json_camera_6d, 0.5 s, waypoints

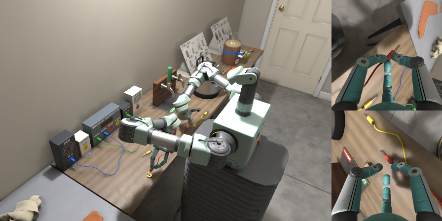R 142 50 1713, 23 33 91, -38 90 -22, 24, tips 0 -20 147, 18 10 147, -18 10 147. L -59 279 1321, -37 93 1, -37 -14 -92, 10, tips 0 20 146, 9 -3 144, -9 -2 144. Base. Camera 1105, 5 -80 -59
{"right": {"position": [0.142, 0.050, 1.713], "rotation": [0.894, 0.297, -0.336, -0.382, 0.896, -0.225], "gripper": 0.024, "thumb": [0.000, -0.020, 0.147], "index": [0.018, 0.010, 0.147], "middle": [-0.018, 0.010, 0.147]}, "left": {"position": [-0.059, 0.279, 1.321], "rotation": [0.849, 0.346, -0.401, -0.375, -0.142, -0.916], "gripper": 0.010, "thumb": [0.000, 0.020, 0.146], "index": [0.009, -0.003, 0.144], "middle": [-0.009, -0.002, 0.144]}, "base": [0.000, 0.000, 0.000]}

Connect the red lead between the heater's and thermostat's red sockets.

{"right": {"position": [0.154, 0.077, 1.744], "rotation": [0.826, 0.365, -0.429, -0.459, 0.877, -0.137], "gripper": 0.024, "thumb": [0.000, -0.020, 0.147], "index": [0.017, 0.010, 0.147], "middle": [-0.019, 0.010, 0.147]}, "left": {"position": [-0.059, 0.279, 1.321], "rotation": [0.849, 0.346, -0.401, -0.374, -0.143, -0.916], "gripper": 0.000, "thumb": [0.000, 0.020, 0.146], "index": [-0.002, -0.001, 0.139], "middle": [0.002, -0.001, 0.139]}, "base": [0.000, 0.000, 0.000]}
